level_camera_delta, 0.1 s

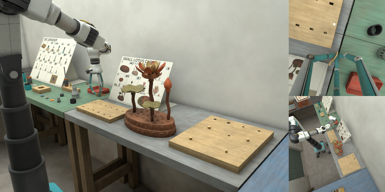R -314 500 1603, 1 100 -2, -53 2 85, 2, tips 0 -13 199, 4 2 199, -5 1 199. Base. Camera 543, -1 31 95, 100 4 0

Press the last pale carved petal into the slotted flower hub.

R495497485503490506499t500507498i489495495m511495495
